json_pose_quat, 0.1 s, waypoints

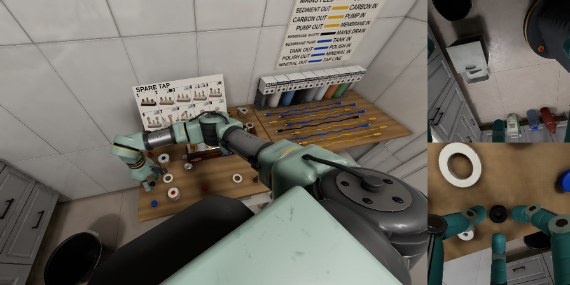R 488 26 28, 0 0 -100, -30 95 0, 33, tips 0 -24 147, 21 12 147, -21 12 147. L 344 386 338, 0 0 -100, 0 -100 0, 142, tips 0 82 147, 71 -41 147, -71 -41 147. Base. Head -32 50. Camera 91 -38 652, 54 -34 -77, -53 -85 0
{"right": {"position": [0.488, 0.026, 0.028], "rotation": [0.002, 0.152, -0.988, 0.002], "gripper": 0.033, "thumb": [0.000, -0.024, 0.147], "index": [0.021, 0.012, 0.147], "middle": [-0.021, 0.012, 0.147]}, "left": {"position": [0.344, 0.386, 0.338], "rotation": [0.001, 1.000, 0.000, -0.001], "gripper": 0.142, "thumb": [0.000, 0.082, 0.147], "index": [0.071, -0.041, 0.147], "middle": [-0.071, -0.041, 0.147]}, "base": [0.000, 0.000, 0.000], "head": [-0.554, 0.874]}

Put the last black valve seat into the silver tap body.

{"right": {"position": [0.488, 0.026, 0.016], "gripper": 0.032, "thumb": [0.000, -0.025, 0.147], "index": [0.020, 0.012, 0.147]}, "left": {"position": [0.344, 0.386, 0.337], "rotation": [0.000, 1.000, 0.000, 0.000]}, "head": [-0.551, 0.875]}
